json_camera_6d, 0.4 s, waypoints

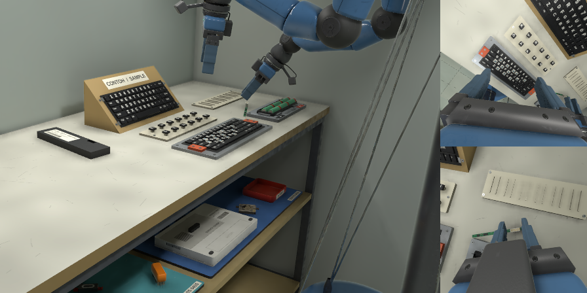R 88 -176 1755, -63 72 31, 10 -32 94, 34. L -33 -213 1345, -16 90 40, -6 -41 91, 94. Base. Camera 443, 7 -94 -32
{"right": {"position": [0.088, -0.176, 1.755], "rotation": [-0.773, -0.621, -0.128, 0.098, -0.316, 0.944], "gripper": 0.034}, "left": {"position": [-0.033, -0.213, 1.345], "rotation": [-0.985, -0.123, -0.119, -0.059, -0.409, 0.910], "gripper": 0.094}, "base": [0.000, 0.000, 0.000]}

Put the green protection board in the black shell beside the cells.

{"right": {"position": [0.086, -0.157, 1.761], "rotation": [-0.776, -0.617, -0.131, 0.098, -0.323, 0.941], "gripper": 0.034}, "left": {"position": [-0.033, -0.213, 1.345], "rotation": [-0.985, -0.123, -0.119, -0.059, -0.409, 0.910], "gripper": 0.094}, "base": [0.000, 0.000, 0.000]}
